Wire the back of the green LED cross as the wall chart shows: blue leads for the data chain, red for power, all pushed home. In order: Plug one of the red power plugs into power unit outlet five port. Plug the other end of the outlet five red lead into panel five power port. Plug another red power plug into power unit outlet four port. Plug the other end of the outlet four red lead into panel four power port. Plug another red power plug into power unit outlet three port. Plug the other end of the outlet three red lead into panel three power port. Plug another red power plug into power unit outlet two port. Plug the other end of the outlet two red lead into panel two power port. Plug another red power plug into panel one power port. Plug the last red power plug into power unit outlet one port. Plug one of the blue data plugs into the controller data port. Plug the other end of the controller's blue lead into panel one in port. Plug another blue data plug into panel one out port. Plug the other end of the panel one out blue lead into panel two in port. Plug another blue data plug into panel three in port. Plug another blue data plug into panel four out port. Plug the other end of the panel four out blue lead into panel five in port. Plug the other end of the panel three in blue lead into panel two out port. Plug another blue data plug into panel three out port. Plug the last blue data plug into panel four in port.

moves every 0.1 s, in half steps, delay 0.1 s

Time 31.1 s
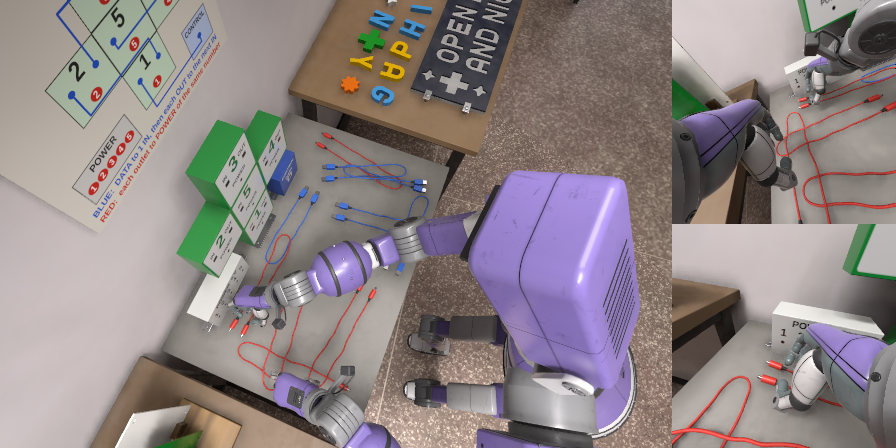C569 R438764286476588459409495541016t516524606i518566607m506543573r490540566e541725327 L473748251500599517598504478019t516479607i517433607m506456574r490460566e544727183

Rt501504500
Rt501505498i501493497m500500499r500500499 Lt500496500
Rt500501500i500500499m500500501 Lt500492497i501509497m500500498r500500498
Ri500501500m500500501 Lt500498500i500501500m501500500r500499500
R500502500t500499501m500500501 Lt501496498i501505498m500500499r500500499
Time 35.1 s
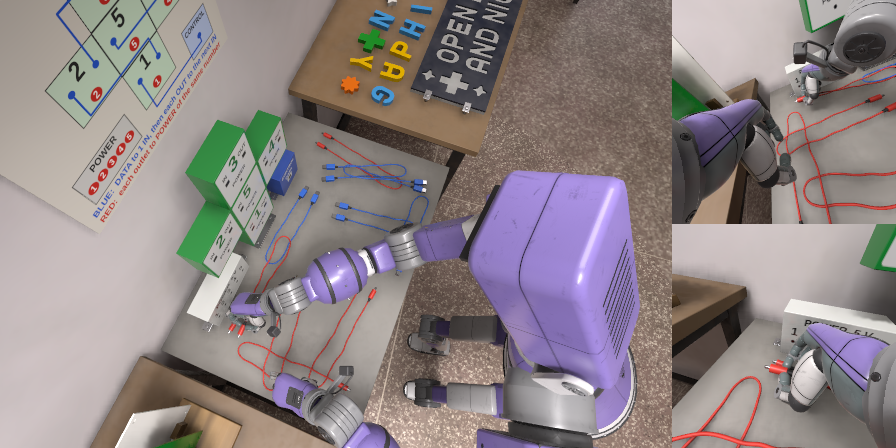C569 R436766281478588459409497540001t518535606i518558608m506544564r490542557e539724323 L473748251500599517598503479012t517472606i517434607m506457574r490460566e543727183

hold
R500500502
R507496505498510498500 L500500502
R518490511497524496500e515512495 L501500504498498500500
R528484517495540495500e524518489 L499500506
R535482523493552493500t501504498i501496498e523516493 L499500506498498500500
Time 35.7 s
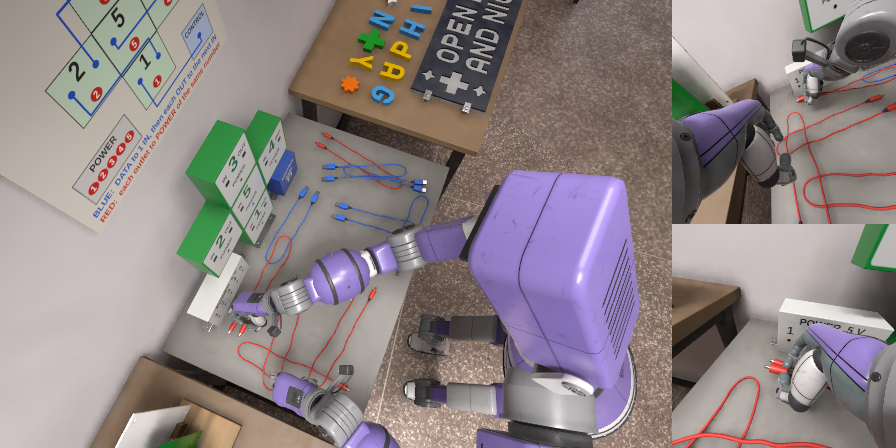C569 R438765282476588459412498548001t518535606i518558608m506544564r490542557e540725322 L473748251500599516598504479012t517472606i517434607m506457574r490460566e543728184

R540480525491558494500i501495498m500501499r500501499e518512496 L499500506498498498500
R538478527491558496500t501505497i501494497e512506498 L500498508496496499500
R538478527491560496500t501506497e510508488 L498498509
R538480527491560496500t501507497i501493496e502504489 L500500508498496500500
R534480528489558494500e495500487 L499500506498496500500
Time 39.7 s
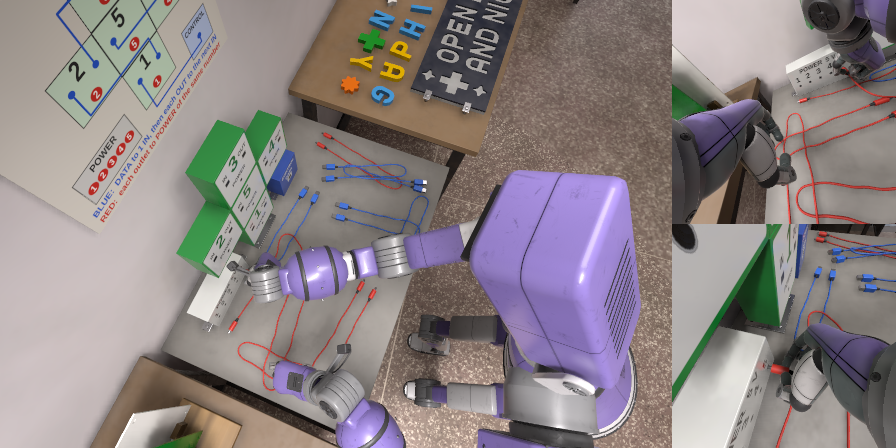C569 R438765315444582486539541583000t516536605i519558609m506545564r490543557e529716315 L472748256498599511599503487012t517472606i517434607m506457574r490460566e540729192

R483496506499508496500e473470499
R483496506497510496500e473470495
R485496507500504500500e482480504
R489496508500496502500e497496515
R492498510501488506500e508508519
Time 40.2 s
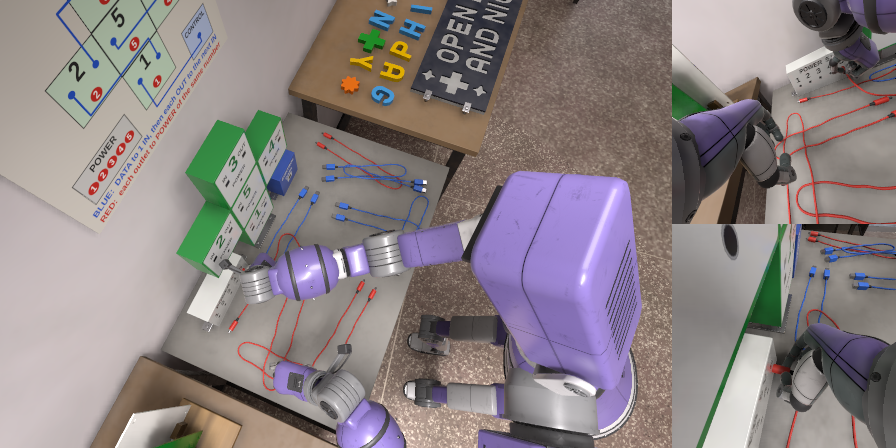C569 R437765316446583489545540580000t515537605i518558608m506545563r490543556e524711315 L472748256498599511599503487012t517472606i517434607m506457574r490460566e540729192

R492500510501486506500e509510516
R491502506501494504500e501500504
R490502502500504498500t507519488e488488492
R490500502499508496500
R491498504500504498500
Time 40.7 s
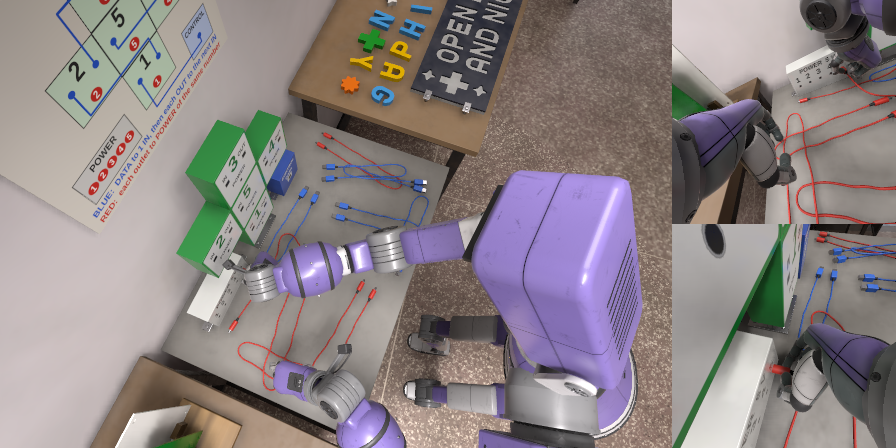C569 R437765316444582487540541582000t515537605i518558608m506545563r490543556e526712317 L473748256498599511599503487012t517472606i517434607m506457574r490460566e540729192

hold
hold
R496498503501494504500
R504500499501490506500
R504500499
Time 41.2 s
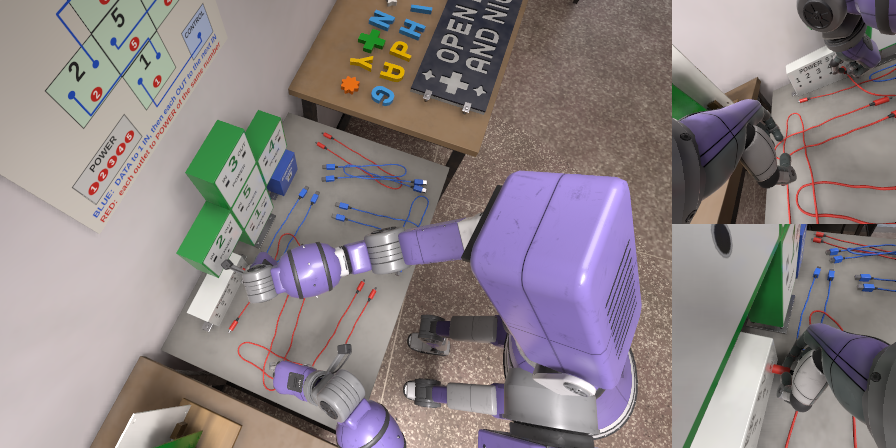C569 R437765316444582487541541582000t515537605i518558608m506545563r490543556e526713317 L472748256498599511599503487012t517472606i517434607m506457574r490460566e540729192

R502500500500496500500
hold
Rt506516490i504484490m500501499
Rt504511494i502489494r500500499
Rt501504498i500496498m500500499r500500499
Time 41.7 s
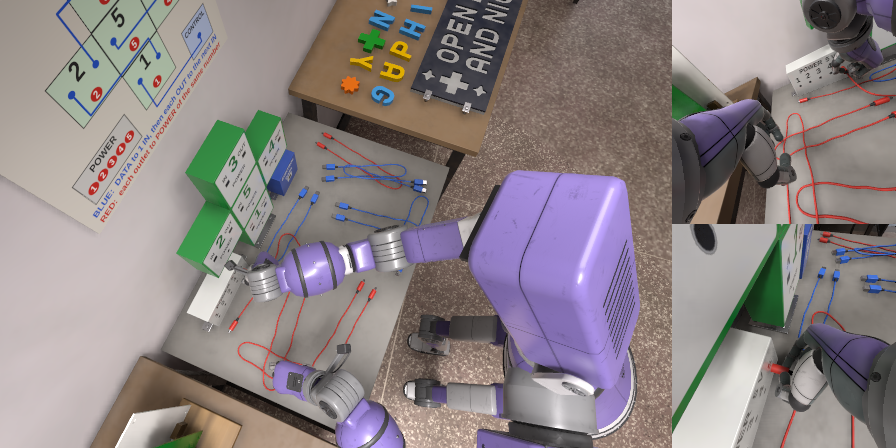C569 R437765316444581485537541584000t517536605i518557608m506545563r490543556e527715319 L472748256498599511599503487012t517472606i517434607m506457574r490460566e540729192

Rt499500500i500501500m500499501r500500501
Rt500499500r500500501
R500500500t500498500i500502500
Rt501497501
Rt500494500i499506499m500500502r500499501
Rt500493501i499507499m500499506r500498505
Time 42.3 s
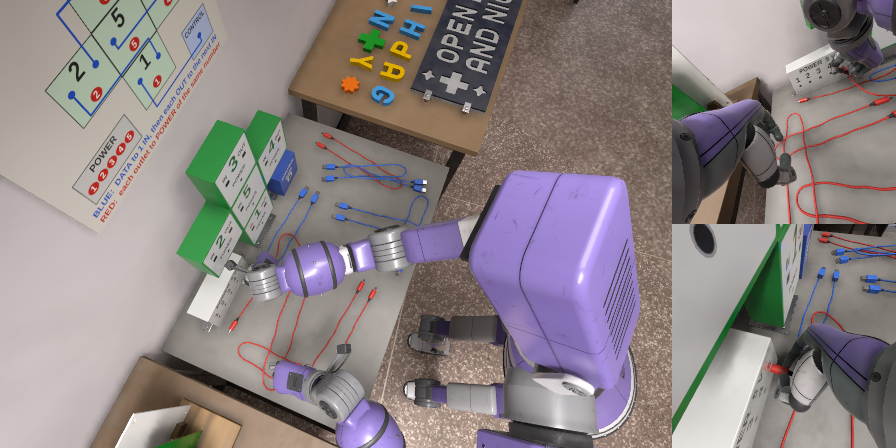C569 R437765316444581485537541583004t517533606i518560609m506544563r490543556e527715319 L472748256498599511599503487012t517472606i517434607m506457574r490460566e540729192

Rt500496500i499505499m500499507r500497507
Ri500502500m500499507r500498507
R502498500m500500505r500499505
R511488502
R523478503
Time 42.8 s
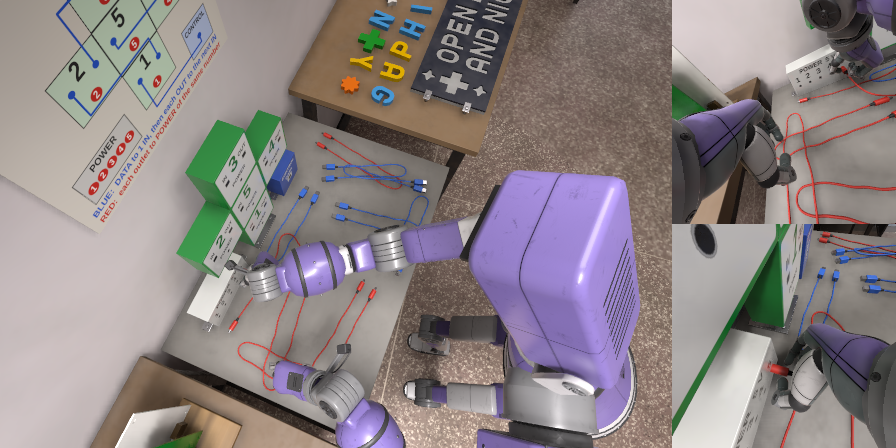C569 R437765316444581485537541583012t517528606i517566608m506543572r490540564e528715319 L472748256498599511599503487012t517472606i517434607m506457574r490460566e540729192

R541468500502498500500m500500501r500500501
R556464493
R571468479
R583474469e550536516
R589478464
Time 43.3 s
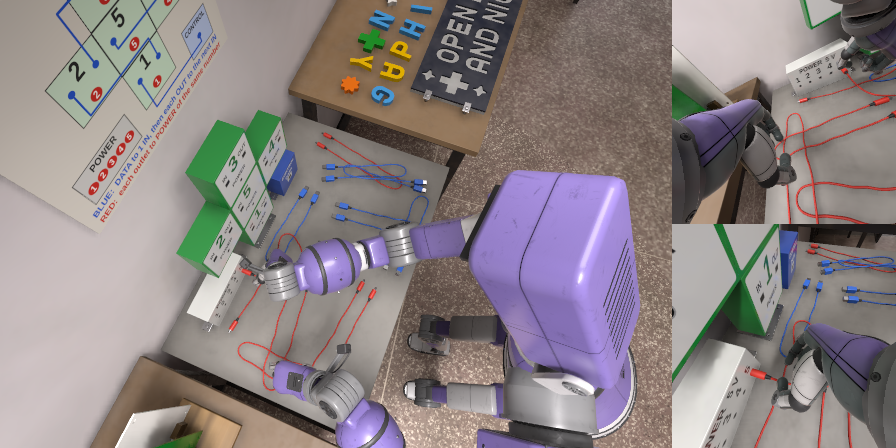C569 R449757314444581485536540584012t517528606i518566608m506543574r490540566e536722323 L472748256498599511599503487012t517472606i517434607m506457574r490460566e540729192

R587480464
R570484472
R545490481500500498500
R522496489
hold
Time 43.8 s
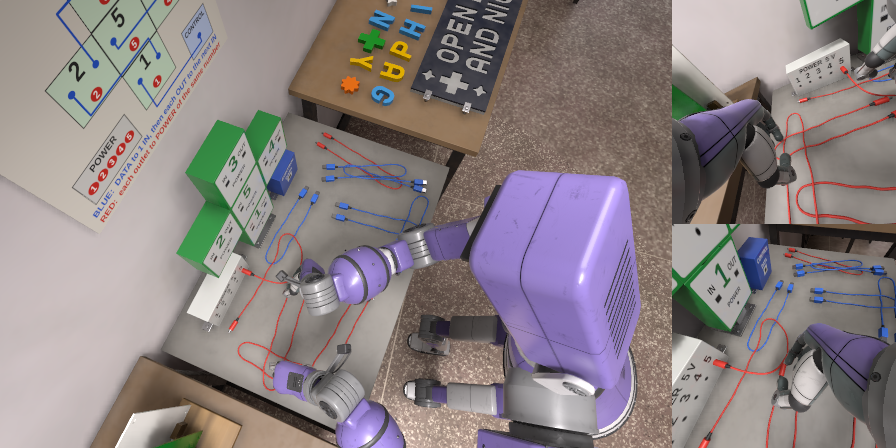C569 R468752307444581485536540584012t517528606i518566608m506543574r490540566e547729324 L472748256498599511599503487012t517472606i517434607m506457574r490460566e540729192

hold
hold
R496504503498498502500t500503500i500497500 L490492490507486503500t500498500i500502500
R495508503497498505500t500505500i500495500 L481484477513470505500t500495500i500504500
R493514506495498507500 L473480469518458509500i500504500
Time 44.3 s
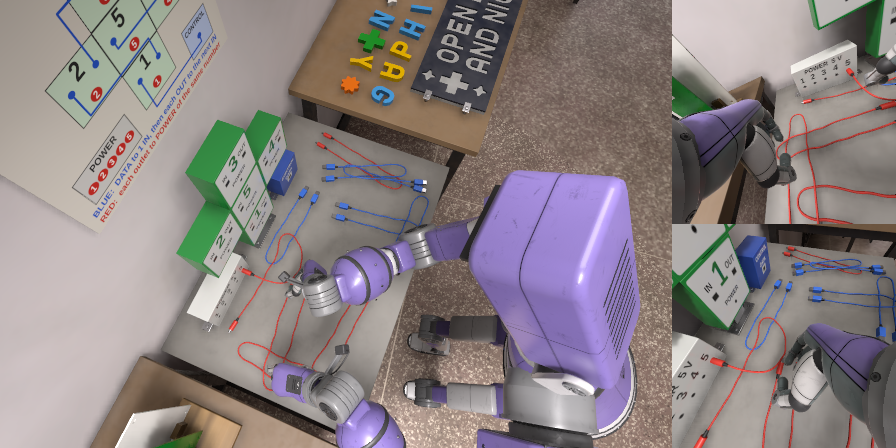C569 R469752306444581484535541584010t517529606i518565608m506543574r490540566e548729324 L471747255496599514600505493011t517471606i518435607m506457574r490460566e541730192

R491516506494498509500i501495500 L468476462523450512500i500505500
R489518506494496509500i500495500 L463472458524448516500t500498500i500505500
R489516506494496509500t500501500e513502516 L465474460520450516500
R493512506495498507500t500502500i500498500e509502514 L474480471513462514500t500498500
R495508503497498505500t500503500 L484488481508474511500t500498500i500501500
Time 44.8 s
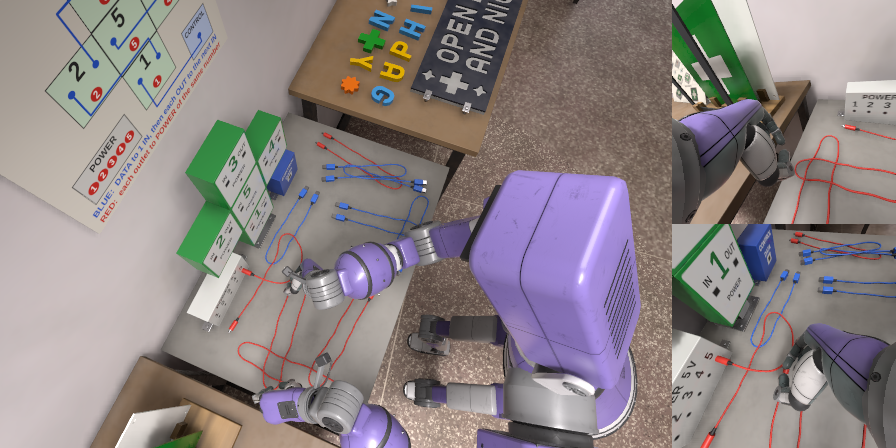C569 R466756308438575479530548583003t517533606i518558608m506543574r490540566e551731327 L462741245476594526592513537003t517467606i518441608m506457574r490460566e546733196

R498504500t501501499i501497498 L492494491503486505500t500501500
Rt500501500i500499500 Lt501499499i501504499m500500499r500500499
Rt500501499i500498499 Lt500501500i500501500m500500501r500500501
Rt500504498i500496498m500500498r500500498 L500500500t500497499i500503499m500500499r500500499
Rt500501500i500501500m500501500r499500500 Lt500499501i500498501m500500501r500500501 B500500499
